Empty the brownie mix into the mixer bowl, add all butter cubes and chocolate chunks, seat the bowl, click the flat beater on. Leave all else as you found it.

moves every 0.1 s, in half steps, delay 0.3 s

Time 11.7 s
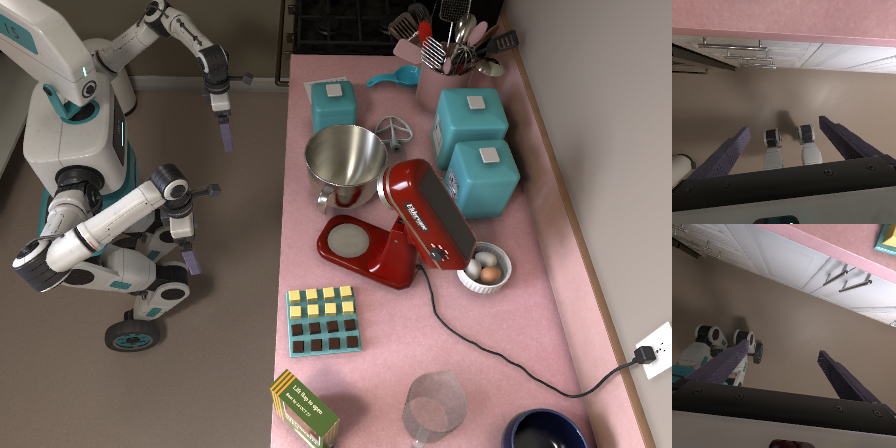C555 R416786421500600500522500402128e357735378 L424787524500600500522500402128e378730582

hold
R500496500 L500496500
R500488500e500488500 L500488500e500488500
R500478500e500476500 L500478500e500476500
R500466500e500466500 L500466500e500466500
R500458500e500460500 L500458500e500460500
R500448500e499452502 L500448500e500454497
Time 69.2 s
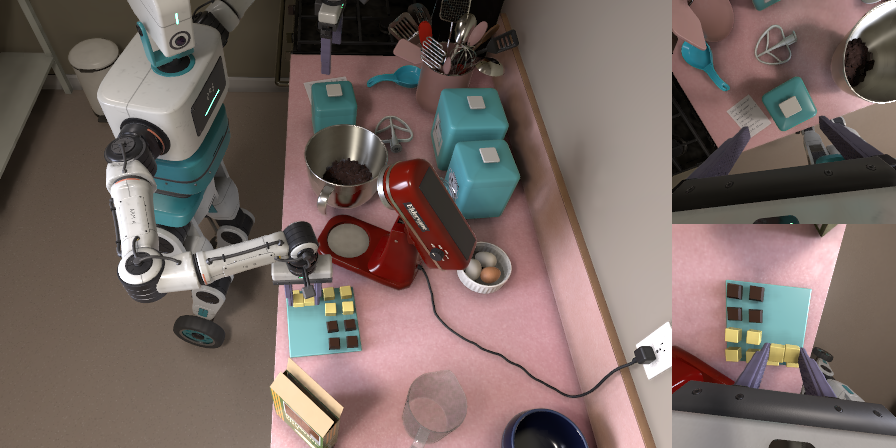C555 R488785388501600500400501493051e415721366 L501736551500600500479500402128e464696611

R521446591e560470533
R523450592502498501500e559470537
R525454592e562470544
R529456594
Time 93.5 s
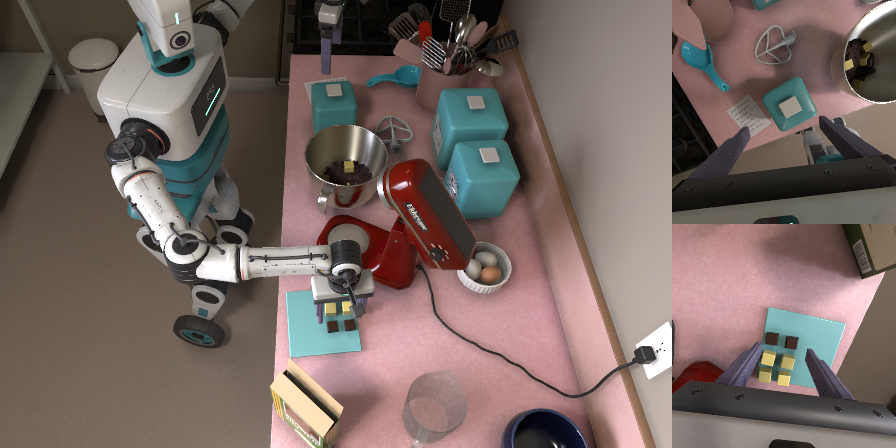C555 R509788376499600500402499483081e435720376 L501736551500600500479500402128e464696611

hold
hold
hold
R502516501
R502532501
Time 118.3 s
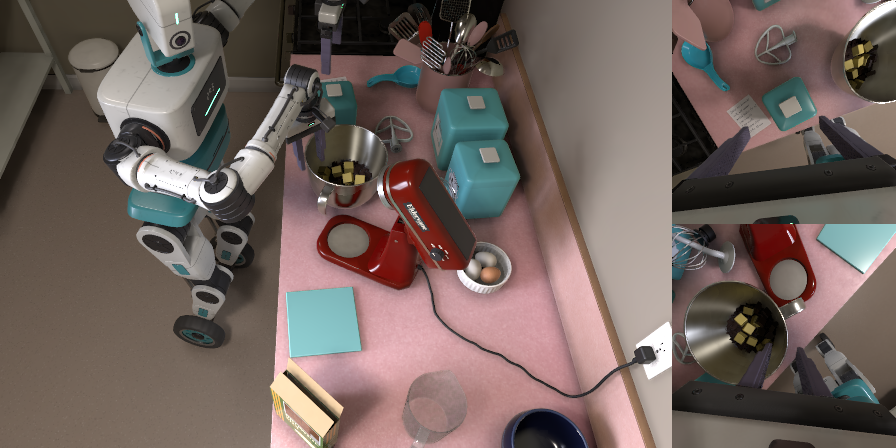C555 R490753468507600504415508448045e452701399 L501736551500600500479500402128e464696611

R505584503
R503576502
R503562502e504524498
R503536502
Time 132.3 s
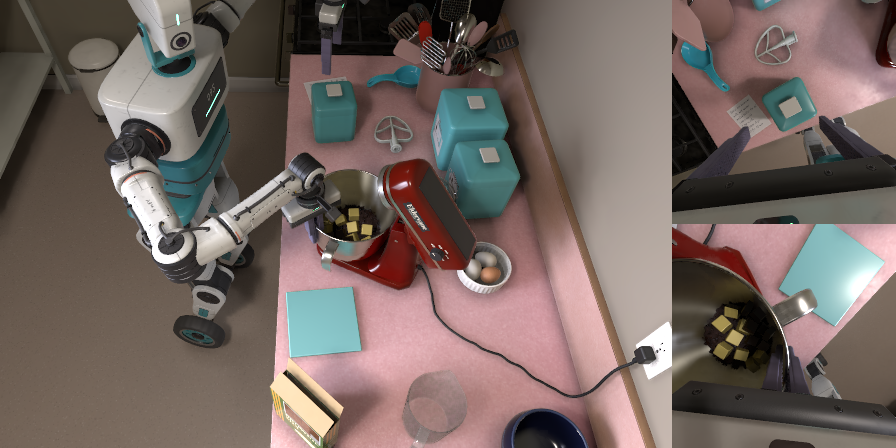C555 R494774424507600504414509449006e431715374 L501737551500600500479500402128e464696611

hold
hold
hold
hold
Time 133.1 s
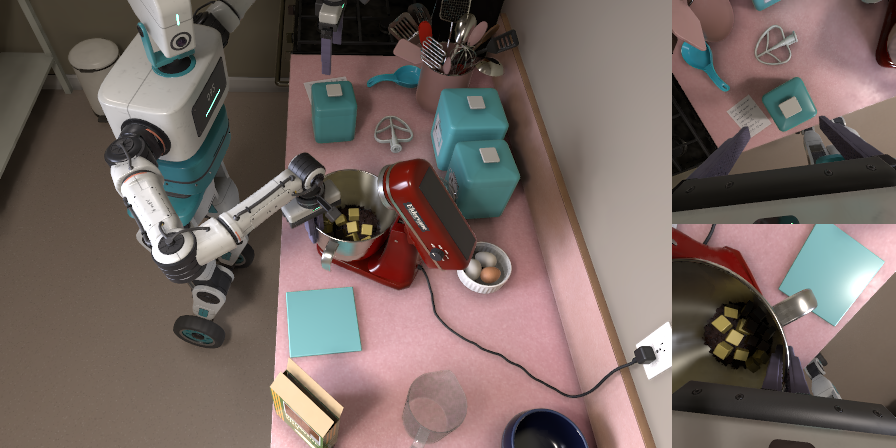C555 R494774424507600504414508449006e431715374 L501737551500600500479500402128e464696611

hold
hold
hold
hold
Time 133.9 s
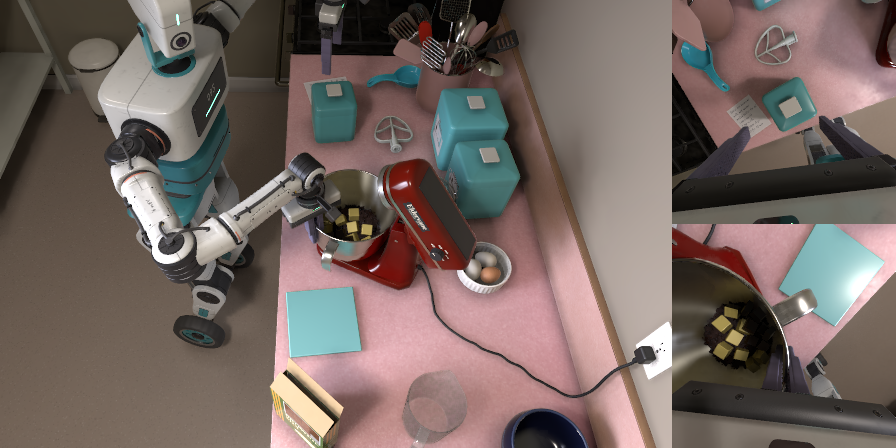C555 R494774424507600504414508449006e431715374 L501737551500600500479500402128e464696611

hold
hold
hold
hold
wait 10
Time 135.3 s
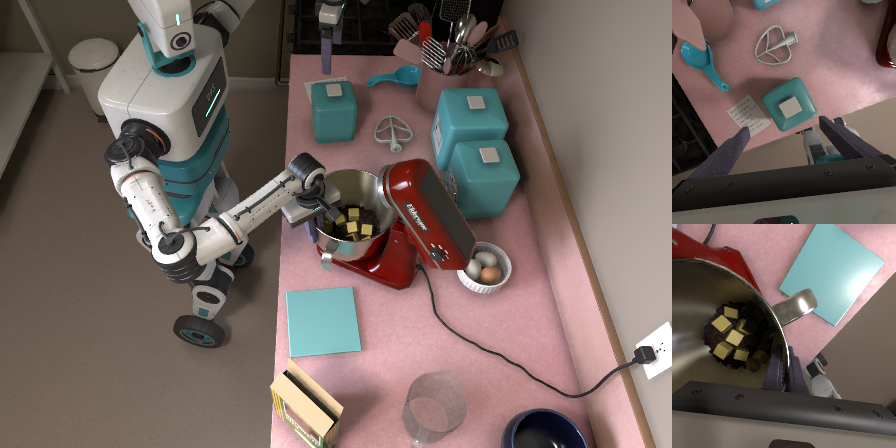C555 R494774424507600504414508449006e431715374 L501737551500600500479500402128e464696611

hold
hold
hold
hold
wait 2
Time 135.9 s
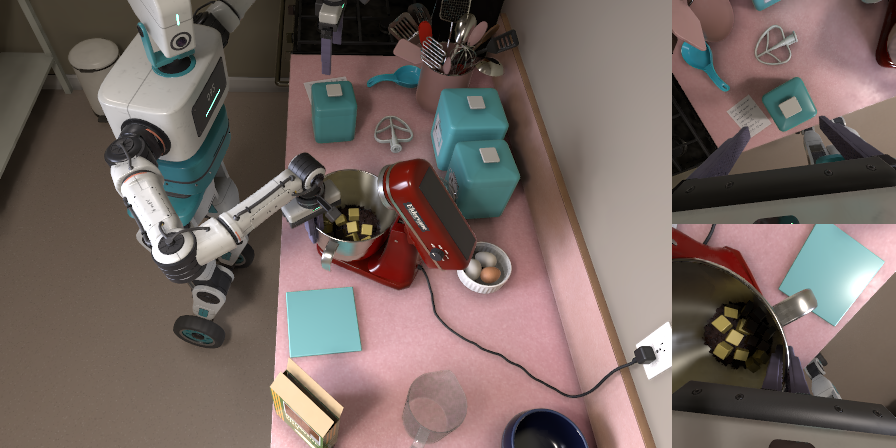C555 R494774424507600504414508449006e431715374 L501737551500600500479500402128e464696611

hold
hold
hold
hold
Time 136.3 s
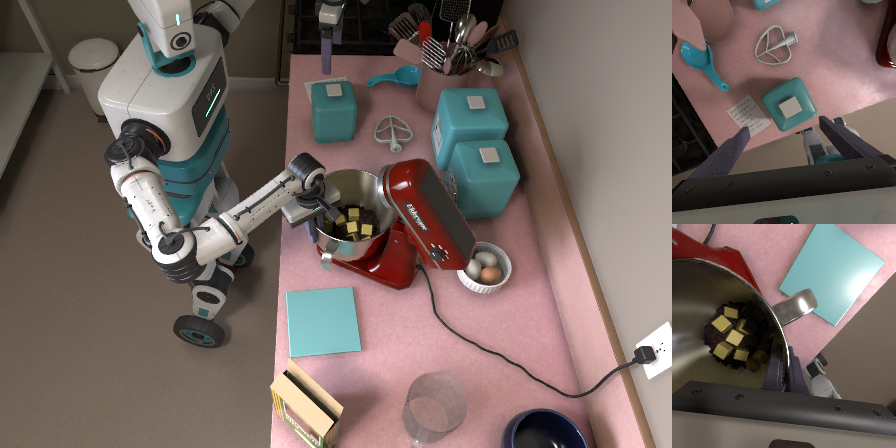C555 R494774424507600504414508449006e431715374 L501737551500600500479500402128e464696611

hold
R502500501500500500524
hold
R500502500
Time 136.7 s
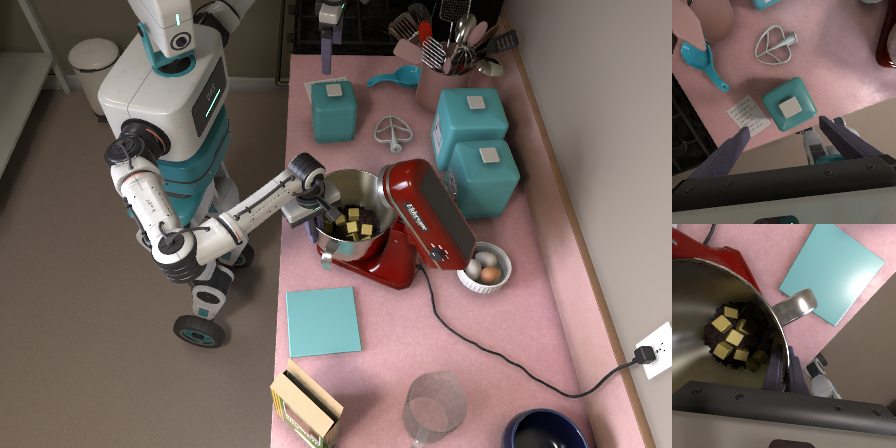C555 R494774424507600504414508449006e431715374 L501737551500600500479500402128e464696611

hold
hold
hold
R498488499 L507504497500504500460
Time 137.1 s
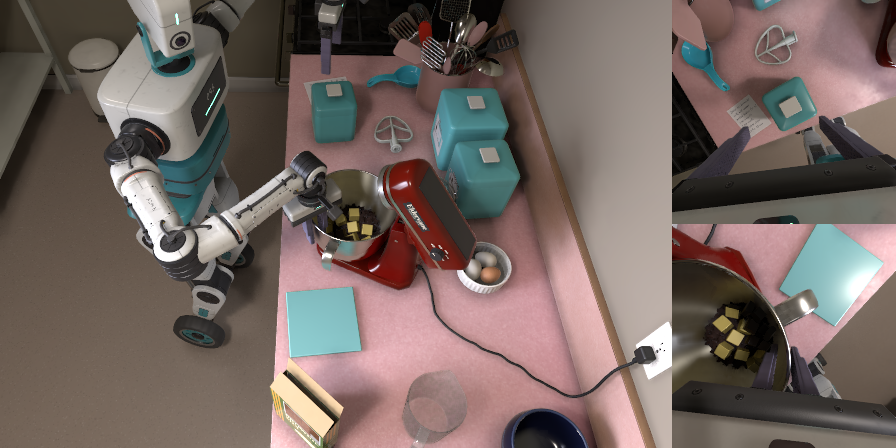C555 R494774424507600504414508449030e431715375 L501737551500600500479500402128e464696611

R497462498 L521512491500512500460
R497434498 L536522484498522499460
R495410497498498499500 L550530479498532499500e524502480
R498402496499494494484 L557534475497536498460e527504475
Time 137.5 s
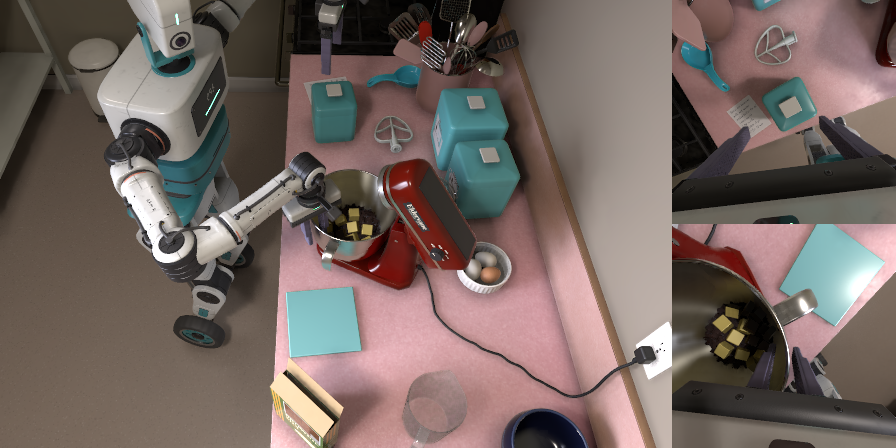C555 R494773424507600504414509449030e431715374 L501737551500600500478500402128e464696611

R503414495498488486500 L560538471498538496460e530508472
R513434492495482479500 L560540471498538496460e528510471
R521448491496476475500 L559540473498538496460
R527458490495474472500 L557540475498536496500
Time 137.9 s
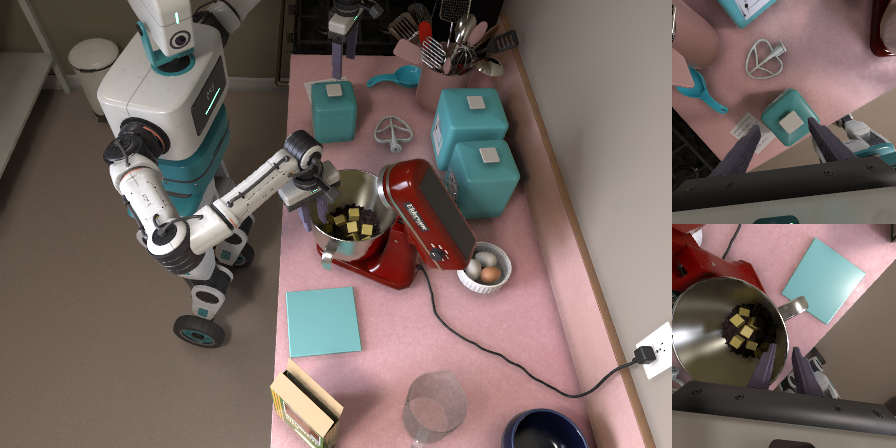C555 R493755423510599504416510447030e430708375 L511743547500600499458499409088e470697607

R530460489495474472500 L556542474498536496500
R531462488495476472500 L553546474497538498500
R534462487495476472500 L552548476497538498500
R534464487495476472500 L551550477498538496500
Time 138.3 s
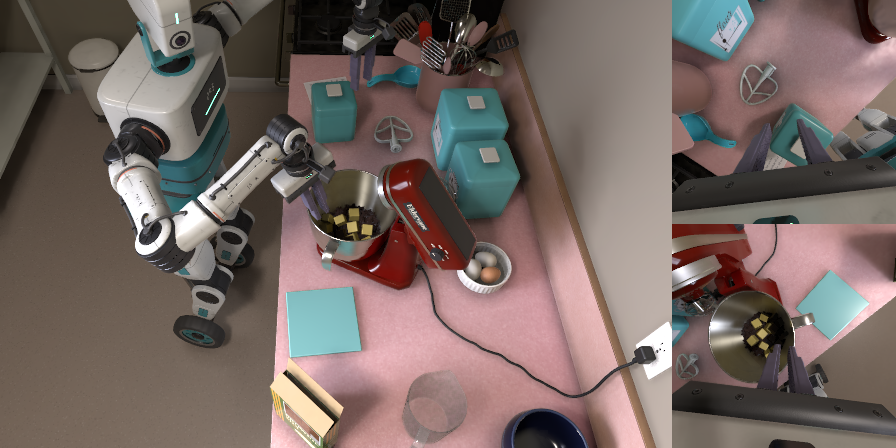C555 R497743421527596504428523434014e426706373 L524752541501600497434498425048e476700600

R533464489494474471500 L550552479498538496500
R533464489494474471500 L547554479498538496500
R534462487497476470500e472508487 L545554478498536496500
R534464487497476470500e472510487 L543556477498536496500
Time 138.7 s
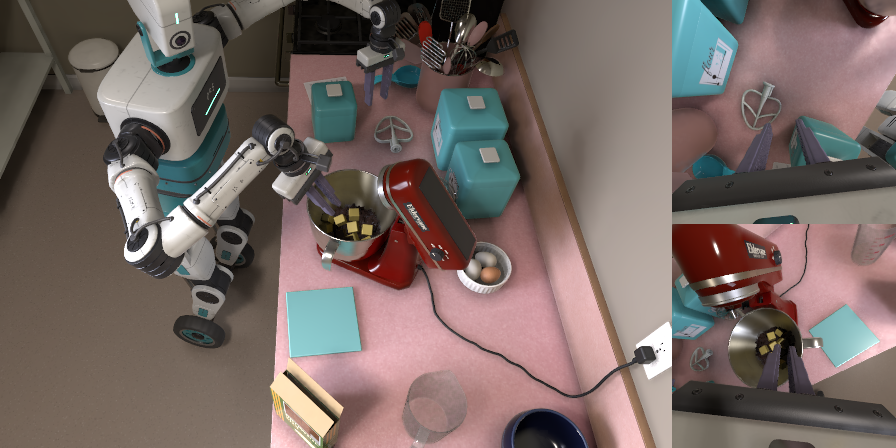C555 R505735419545589508448533421014e421707371 L536762536501600495415498447045e482705592

R535464486495476472500e477516488 L542558479498538496500
R533468489496476475500e480514490 L539554484498534496500
R526474491496480478500 L531544488498528499500
R516482494497488483500 L521528491498520499500
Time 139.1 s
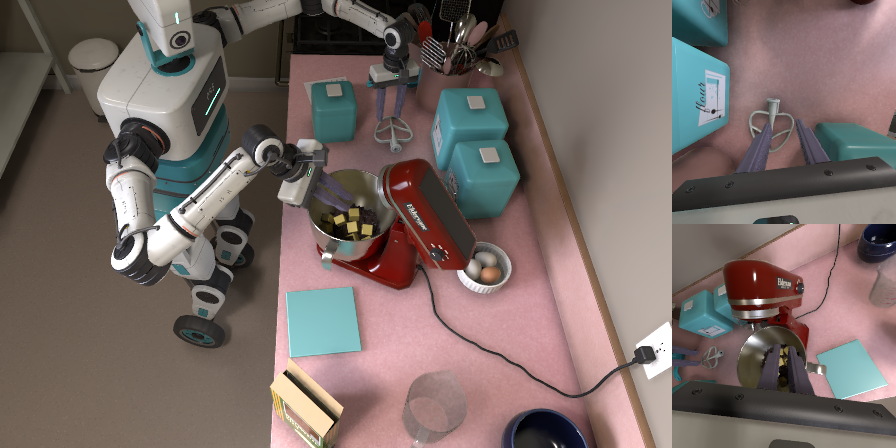C555 R512727416562577515472539412014e416709368 L545774531501600493404499472045e487711584

R507492497 L509512494
hold
hold
R500500500
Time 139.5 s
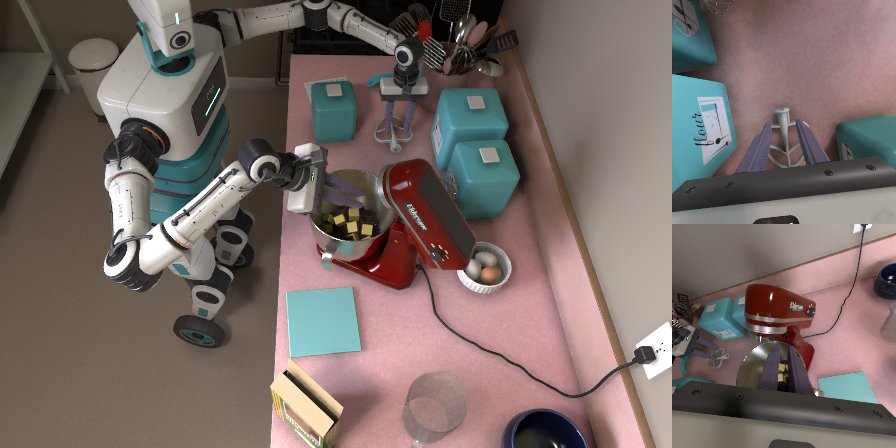C555 R517721414571567522491539408014e412712366 L552784528500600492400499494045e491717576

hold
hold
hold
hold
hold
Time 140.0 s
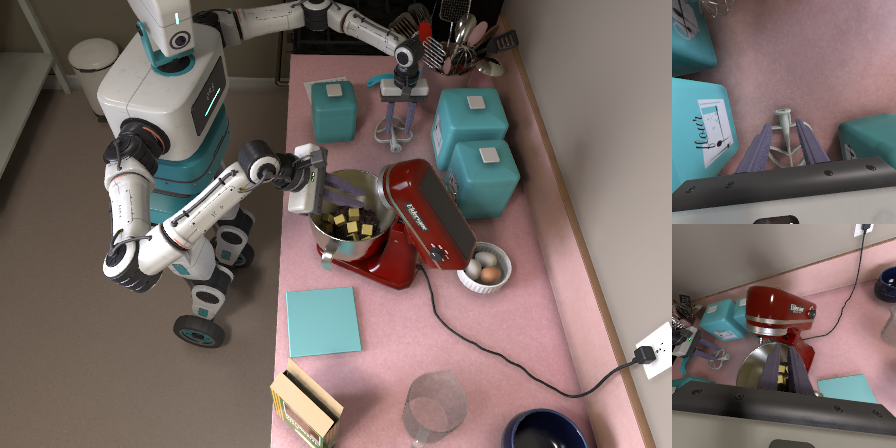C555 R518721414571567522492539408014e412712366 L552784528500600491400500494045e490717577

hold
hold
R498502499
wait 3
L501526498
L501550496e505518493
L499554494e503520495
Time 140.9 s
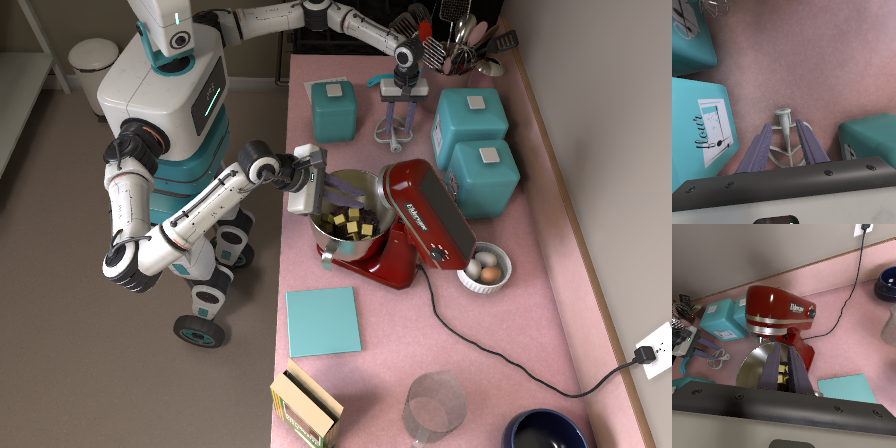C555 R517721414571567522492539408014e412712366 L552784528500600491400500494045e490717577

L499544494501500498500e502518497
L501540496e501514496
L500536497
L501520498
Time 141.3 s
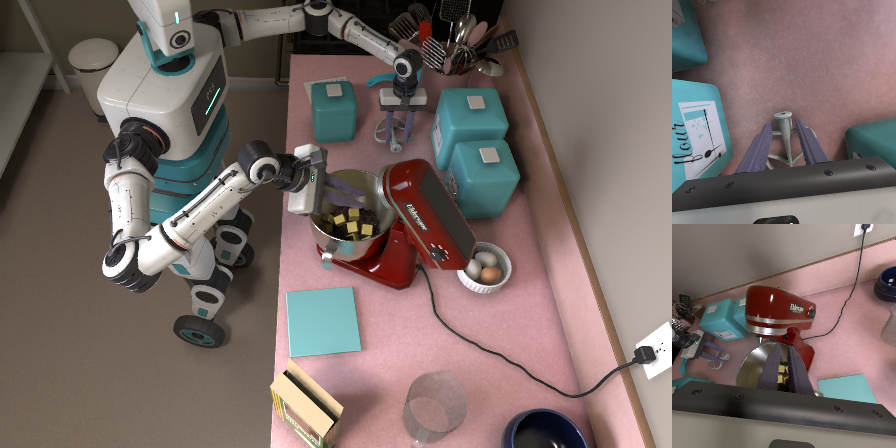C555 R518721414571567522492539408014e412712366 L552793527500600492400500494045e491720576

R500500500
hold
L500498500500500500460
L500500500500500500460
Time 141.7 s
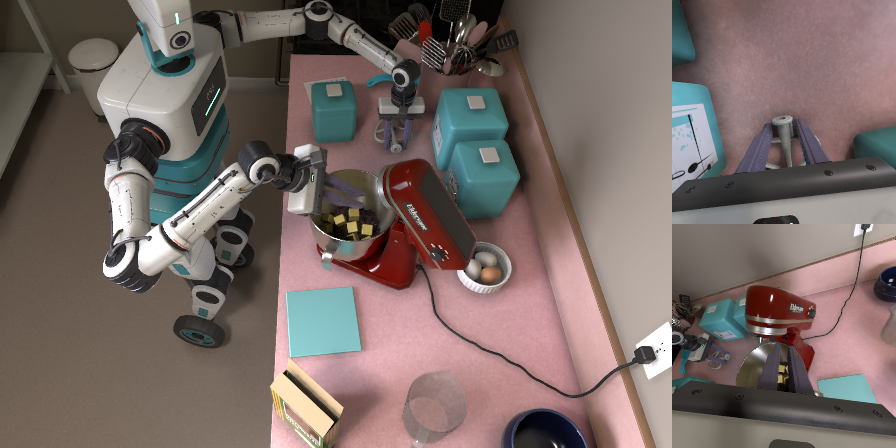C555 R518721414571567522492539408014e412712366 L552800526501600492400500494045e491723575

L500500500500500500460
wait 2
L500500500500500500475
L500496500
L500478500
